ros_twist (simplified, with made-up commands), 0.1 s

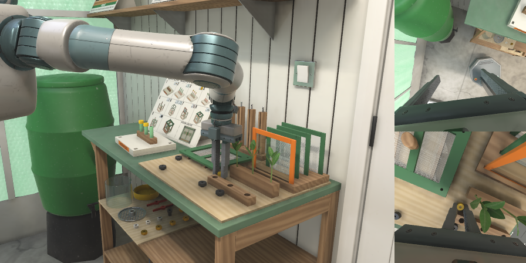R 449 -536 31, 0 0 -100, -17 -98 0, 21. L 397 418 339, 0 0 -100, 0 -100 0, 128. Base. Camera -484 -1012 456, 83 50 -26, 52 -86 0

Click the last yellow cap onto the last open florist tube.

right_twist: {linear: {x: 0.019, y: 0.068, z: 0.100}, angular: {x: 0.04, y: -0.10, z: 0.00}}
right_gripper: {position: 0.011}
left_twist: {linear: {x: 0.000, y: 0.000, z: 0.000}, angular: {x: 0.00, y: 0.00, z: 0.00}}
left_gripper: {position: 0.128}
cmd_vel: {linear: {x: 0.000, y: 0.000}, angular: {z: 0.00}}
